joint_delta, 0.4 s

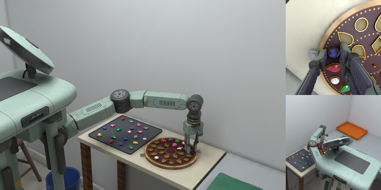R joints 23 104 94 56 76 94 55, 633 -516 37, 0 0 -100, -72 69 0, 27. Torso joints 545. Base. Camera -656 -950 913, 80 44 -41, 49 -87 2

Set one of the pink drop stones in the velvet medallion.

R448525480550485516498500
